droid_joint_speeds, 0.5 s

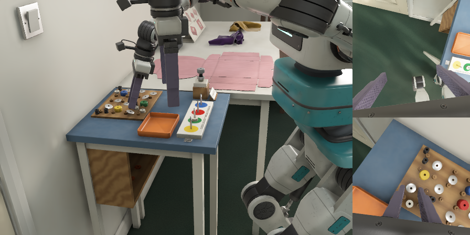R joints 105 41 -121 91 -93 57 -131, 585 -247 52, 31 0 -95, 4 -100 2, 34. L joints 118 33 -98 87 -67 98 -126, 481 166 258, 0 0 -100, 0 -100 0, 128. Torso joints 280. Base. Camera 544 917 561, -9 -89 -45, -99 12 -4

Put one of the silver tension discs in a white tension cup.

[-0.04, -0.02, -0.01, -0.03, -0.02, -0.04, -0.05, 0.73, 0.00, 0.00, 0.00, 0.00, 0.00, 0.00, 0.00, 0.00, 0.000, 0.000, 0.000, 0.000]
